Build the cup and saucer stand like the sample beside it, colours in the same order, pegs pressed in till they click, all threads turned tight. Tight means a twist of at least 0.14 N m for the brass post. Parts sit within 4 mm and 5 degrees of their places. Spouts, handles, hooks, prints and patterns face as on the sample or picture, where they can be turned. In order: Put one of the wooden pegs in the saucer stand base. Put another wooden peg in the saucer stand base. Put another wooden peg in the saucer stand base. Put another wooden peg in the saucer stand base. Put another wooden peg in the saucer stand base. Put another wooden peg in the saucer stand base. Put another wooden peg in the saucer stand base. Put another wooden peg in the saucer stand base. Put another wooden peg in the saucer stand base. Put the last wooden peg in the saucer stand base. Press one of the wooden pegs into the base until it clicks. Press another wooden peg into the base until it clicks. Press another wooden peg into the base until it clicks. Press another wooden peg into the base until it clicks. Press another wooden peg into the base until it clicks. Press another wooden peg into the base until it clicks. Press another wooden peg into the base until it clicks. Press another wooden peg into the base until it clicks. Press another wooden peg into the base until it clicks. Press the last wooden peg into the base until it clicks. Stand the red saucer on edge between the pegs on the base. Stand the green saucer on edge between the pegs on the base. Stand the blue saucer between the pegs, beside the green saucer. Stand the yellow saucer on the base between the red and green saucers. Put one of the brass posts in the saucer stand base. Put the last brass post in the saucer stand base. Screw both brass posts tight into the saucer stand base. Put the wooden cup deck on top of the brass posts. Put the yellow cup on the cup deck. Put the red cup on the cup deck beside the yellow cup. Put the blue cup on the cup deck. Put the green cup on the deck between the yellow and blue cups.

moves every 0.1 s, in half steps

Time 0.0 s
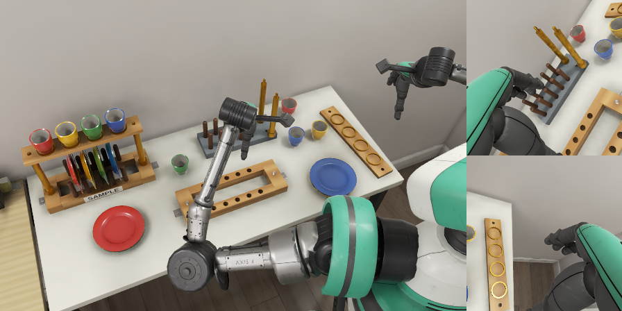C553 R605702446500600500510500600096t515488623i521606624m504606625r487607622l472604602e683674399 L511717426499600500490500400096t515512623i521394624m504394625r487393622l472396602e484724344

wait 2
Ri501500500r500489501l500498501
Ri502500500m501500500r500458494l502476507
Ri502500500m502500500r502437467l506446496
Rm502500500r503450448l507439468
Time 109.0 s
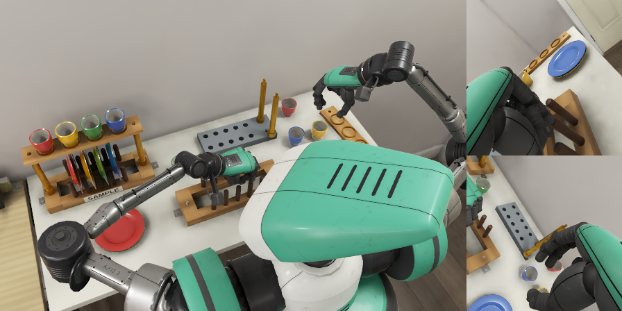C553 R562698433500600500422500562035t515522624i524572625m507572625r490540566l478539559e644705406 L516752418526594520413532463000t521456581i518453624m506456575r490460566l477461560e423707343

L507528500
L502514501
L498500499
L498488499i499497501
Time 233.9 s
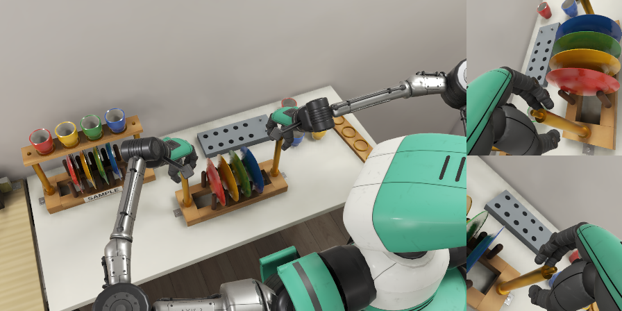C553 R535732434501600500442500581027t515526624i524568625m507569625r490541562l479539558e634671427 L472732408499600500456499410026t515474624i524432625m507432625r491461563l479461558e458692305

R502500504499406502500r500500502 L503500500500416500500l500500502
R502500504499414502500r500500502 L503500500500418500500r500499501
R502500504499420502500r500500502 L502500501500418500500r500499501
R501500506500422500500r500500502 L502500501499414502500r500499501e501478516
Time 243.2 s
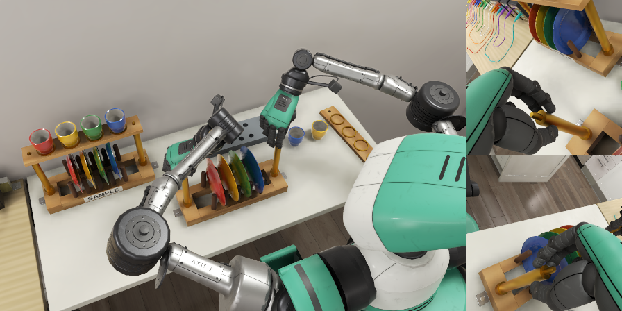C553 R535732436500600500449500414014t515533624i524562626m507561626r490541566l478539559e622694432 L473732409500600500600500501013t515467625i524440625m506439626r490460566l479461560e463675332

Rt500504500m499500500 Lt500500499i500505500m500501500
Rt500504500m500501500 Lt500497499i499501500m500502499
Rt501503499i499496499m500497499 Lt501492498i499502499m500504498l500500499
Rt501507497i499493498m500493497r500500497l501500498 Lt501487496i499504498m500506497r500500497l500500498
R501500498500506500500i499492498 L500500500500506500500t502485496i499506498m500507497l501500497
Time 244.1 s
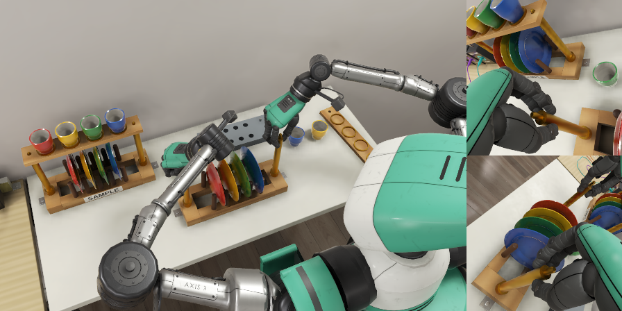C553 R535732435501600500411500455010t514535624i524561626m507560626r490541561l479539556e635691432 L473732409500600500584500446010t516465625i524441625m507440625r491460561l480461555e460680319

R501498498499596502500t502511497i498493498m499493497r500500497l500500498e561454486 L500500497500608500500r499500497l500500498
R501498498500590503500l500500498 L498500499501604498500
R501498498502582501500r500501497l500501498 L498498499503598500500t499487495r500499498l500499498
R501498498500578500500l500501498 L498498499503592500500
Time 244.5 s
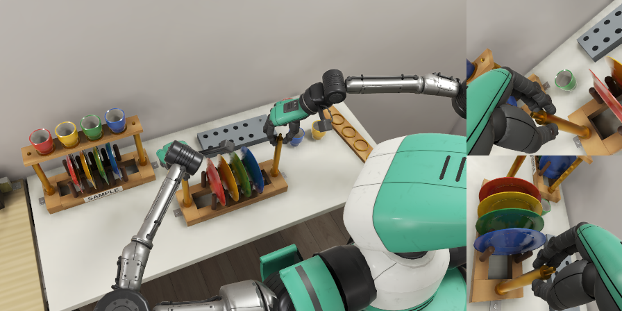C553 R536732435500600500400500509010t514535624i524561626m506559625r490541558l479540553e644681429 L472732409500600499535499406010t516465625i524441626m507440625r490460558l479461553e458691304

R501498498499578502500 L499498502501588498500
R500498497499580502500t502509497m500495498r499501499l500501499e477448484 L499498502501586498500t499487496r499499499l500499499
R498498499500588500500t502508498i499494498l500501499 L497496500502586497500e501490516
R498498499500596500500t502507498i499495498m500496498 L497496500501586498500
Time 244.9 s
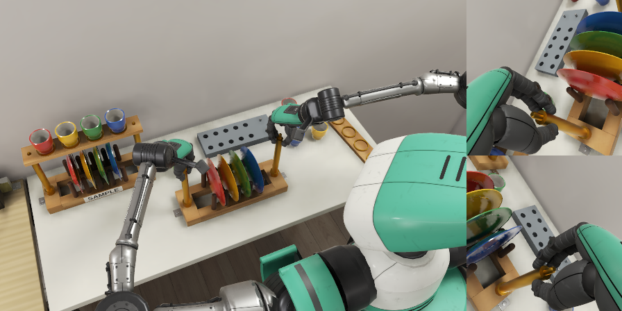C553 R535732435500600500428500569010t514535624i524560626m506559625r490542557l478541551e640671426 L472732409499600500466499406010t516465624i524441626m507440625r490459557l479459552e458693303

R497498498500602500500t502508497i499494498r500501499l500501499 L496496502501592498500r500499499l500499499
R497498498500606500500t502510497m500495498e407464479 L498496503501598498500
R497498498500606500500t502511497i499493498 L498496503501602498500e501468584
R497498498498608499500 L498496503501606498500t498487496r500498499
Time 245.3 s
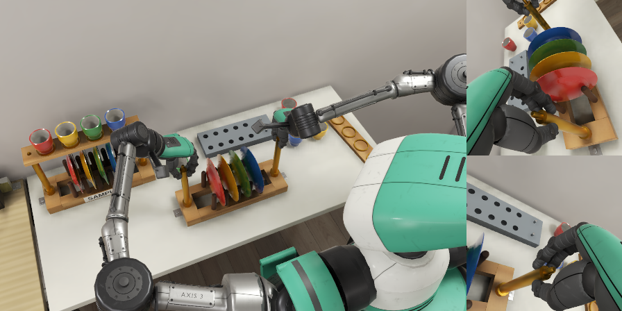C553 R535732435500600501494499600010t514535624i524560625m506559625r490543556l478542551e622664422 L471732409499600500413499451010t516465624i524440626m507440626r490458556l478458551e458688315

R496498499497608500500e400498473 L498496506500610497500
R496500499499608502500 L498496506498610499500
R497498500500608500500 L499496504500610500500e528486605
R497498500498600499500 L501496506500602500500t497489496i498508497m499508497
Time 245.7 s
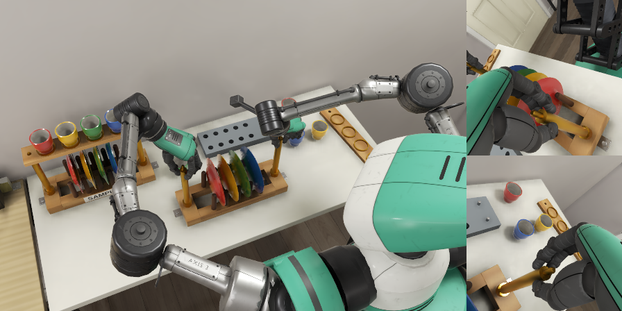C553 R535732435500600501558499581010t513534624i524559625m506559625r490543556l478542551e603666418 L471732409500600501401499517010t516464624i524439626m507439626r490457555l478458551e461684336

R497500500497564500500 L501496506498566499500
R498498499497526500500t504512496
hold
hold
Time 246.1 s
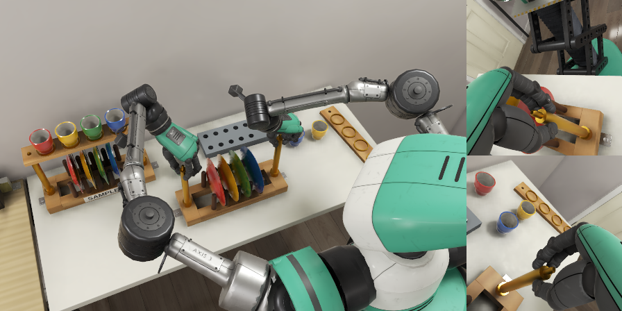C553 R535732435500600501579499561009t513535624i524560626m506559625r490543556l478542551e597669416 L471732409500600500411500545010t516464624i524439626m506439626r490457555l478458551e464684344

Rt504507498i498496498m500496498
Ri498495498
hold
Lt496490496i499509497
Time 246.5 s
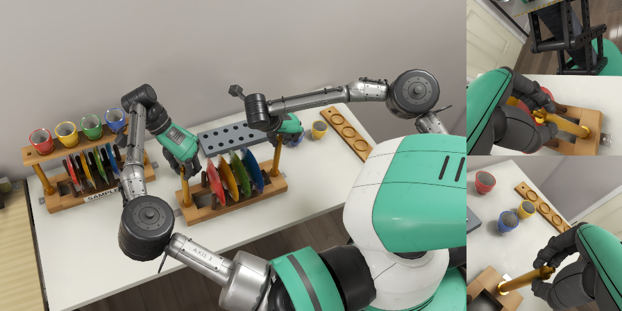C553 R535732435500600500579500561010t514535624i524561625m506559625r490543556l478542551e597669416 L471732409500600500411500545010t516464624i524439626m506439626r490457555l478458551e464684344

R498496499
hold
hold
R498498499500484500500t502506498i499495498m500496498 L502496501500484500500t499493498i498507498m500506497
R500498500500464500500t501502500i500498500m500499500 L500496500500464500500t500498499i499502499m500502499
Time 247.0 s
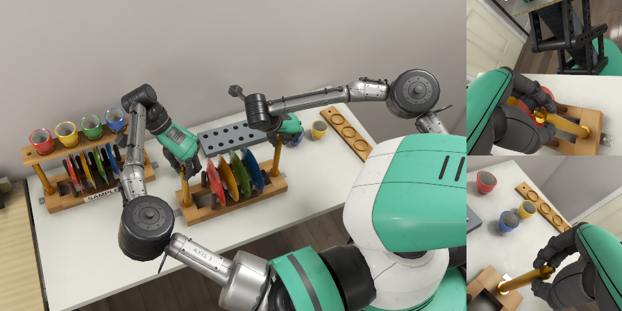C553 R535732435500600500576500564010t515535624i524561625m506560625r490543556l478542551e598669416 L471732410500600500409500541009t513464624i525439626m506439626r490457555l478458551e464684343

R500496500500432500500t500499500i500501500m500501500 L500496500500432500500t500501500i500499500m500499500e483496444
R500496500502406501500t499499500i500501500m500502500 L500496500499404502500t501501500i500498500m500499500
R501498498502392501500t499498500i500502500m500502500 L501496498499388502500t501502500i500498500m500498500
R504500498500388500500t500498500i500503500m500502500 L502500497500386500500t501503500i500498500m500497500
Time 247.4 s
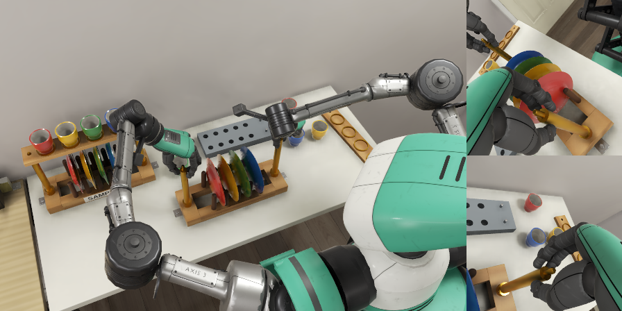C553 R534732435500600500526500597014t515533624i524562626m506562626r490543556l478542551e611665421 L471732409499600499402499481013t513466624i525436626m506438626r490457555l478458551e459685328

R504500501500388500500t500494500i500506500m500506500r500499502l500499501e603504527 L502500497500386500500t501506500i500495500m500494500r500501501l500501501e491522390
R504500501500388500500t500494500i500504500m500506499r500497503 L502500497500388500500t501507501i499495500r500501502
R504498501500388500500i500503500r500498506l501498505 L504498498500394500500i499497499r500502506l501502505
R504500501500392500500m501501500r500499504l501499503e591538517 L504498498502400501500m500499499r500501504l501501504
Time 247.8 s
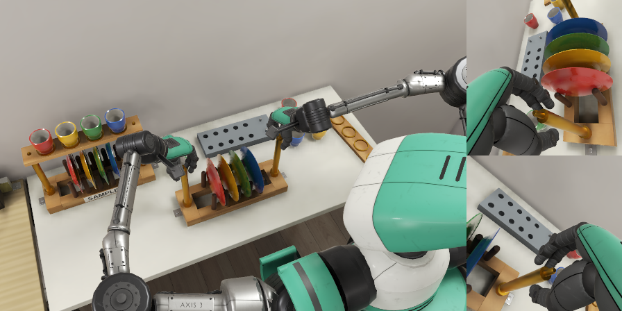C553 R535732434501600500447500585026t514527624i524568626m506568625r490540559l478541553e632669426 L471732409499600499445499417025t514472625i524432626m506432626r490458558l478460553e458690308

R503500502500398500500r500500503l501499506 L504500501502406501500t501502500r500501507l501502504
R502502504499406502500t501499500r500500502 L503500500500410500500r500501505l500501504
R501500506499414502500r500500502l500499504 L502500501500410500500r500501504l500500504
R501502506499420502500r500500502 L502500501500408500500e501484508
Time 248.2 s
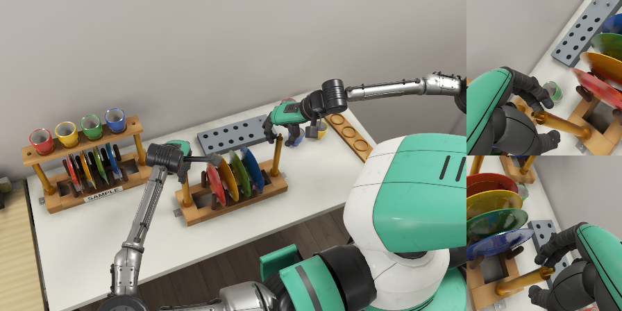C553 R535732435500600501405500532027t515526624i524568626m507568625r490540563l479539558e644678429 L472732409500600500508500400027t515474625i524432625m506432625r490460565l478461558e458693302

R500502503500420500500r500500502 L502500501500404500500r500500501
R500500503500416500500r500500502 L500498500499400502500i500501500
R500500503498408499500r500500502e463546515 L500500500499394502500e504440574
R500502503498402499500 L500500503499388502500
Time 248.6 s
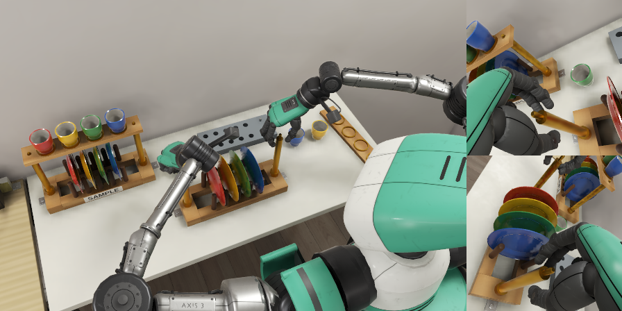C553 R536732435500600500404500472027t515526624i524568626m507568625r490540566l478539559e640688431 L473732409501600500571500429027t515474625i524432625m506432625r490460566l478461560e459685311

R499500502500394500500 L498500503499386502500
R499500502502396501500e409526503 L500500503496392502500e528444605
R497500500500432500500 L500500500496430502500
R498500499500472500500 L500498500
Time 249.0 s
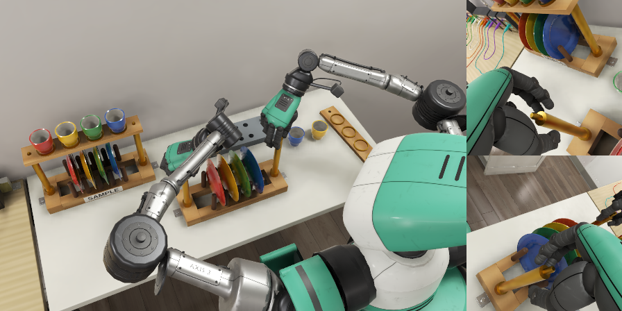C553 R535732436500600499441499419027t515526624i524568626m507568625r490540566l478539559e625694432 L472732410500600501600501491027t515474625i524433625m506432625r490460566l478461560e463674330

hold
L502498497500500500500
hold
hold
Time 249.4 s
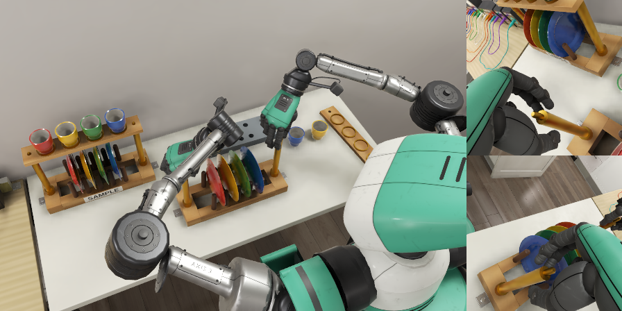C553 R535732435500600500443500418027t515526624i524568626m507568625r490540566l478539559e624694432 L473732409499600500600501493027t515474625i524433625m506432625r490460566l478461560e463674330

hold
hold
Rt500504500i500494500m500495500 Lt500494500i500504500m500504500
hold
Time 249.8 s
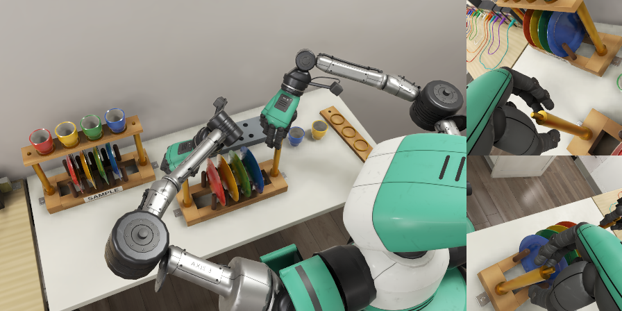C553 R535732436500600500443500418025t515527624i524567626m507567626r490540566l478539559e624694432 L473732409500600500600500493025t515473625i524433625m506432625r490460566l478461560e463674330

Rt500504500i500494500m500494500 Lm500504500
Rt500504500i500494500m500494500 Lt500495500i500504500m500504500
Ri500494500m500494500 Lt500495500m500504500
Rt500504500i500499499m500499499 Lt500495500i500504500m500504500
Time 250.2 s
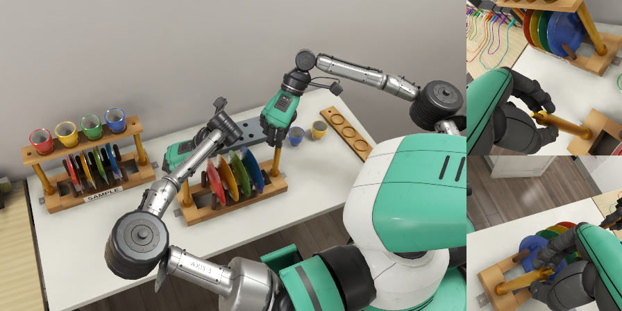C553 R535732435500600500443500418013t515532624i524560626m507560626r490540566l478539559e624694432 L473732409500600500600500493013t515467625i524439625m506439625r490460566l478461560e463674330

Rt500504500 Lt500500499i500504500m500505500
R502500501t499500500i499496499m500497499 Lt500498499i499500500m501500500
Rt500503499i499493499m499494499r500500499 Lt500492498i499501500m500501499r500500499l500500499
Rt501508497i498490498m499491497r500500497l501501497 Lt501487497i499503499m500503498r500500497l501500497
Rt501512496i498491497 Lt501488497
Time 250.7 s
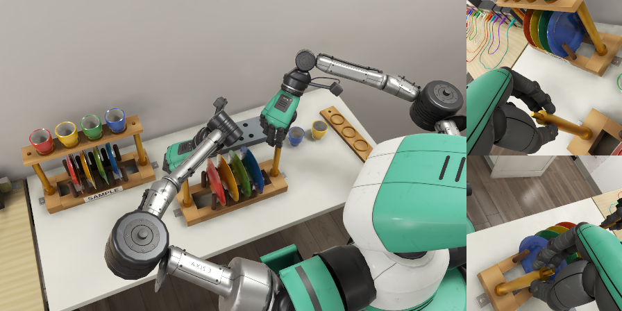C553 R535732435500600500443500418011t515533624i524559626m506559626r490540565l478539559e624694432 L473732409500600500600500493011t515466625i524439626m506439625r490460565l479461558e463674330

Rr500500497 Lm500504498r500500497l501499497
R502500501500524500500r500500497l501500498 L499500502500522500500t501488496i499505498m500505498r500500497l501500498
R502500501500566500500m500493497l500500498e562488502 L498500499501564498500l500500498
R503498502500594500500r500500497l500500498 L500500497501596498500t501487496r500500497l500500498
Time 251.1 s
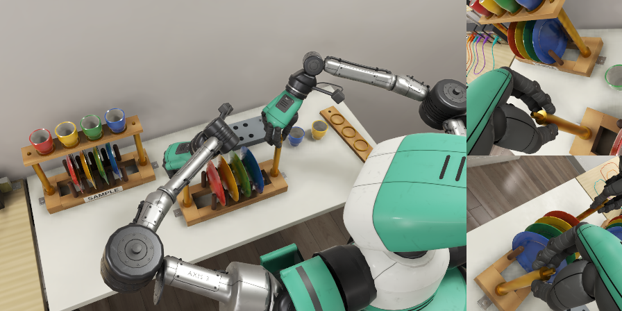C553 R535732435500600500422500438009t515534624i524559626m506559625r490540561l479540555e630693433 L473732409500600500594500465010t516465624i524440625m506440625r491460561l479460555e461676325

R503498500500602500500r500500497l500500498e577460491 L500500497501608498500t501486495m500505498l500500498
R503498500500596500500 L500500500500608500500t499487496i499506498r500500497l500499498
R503498500500590503500r500501498l500501498 L500500500500604500500l500499498
R503498500500584503500 L499498502503598500500r499499498l500499498
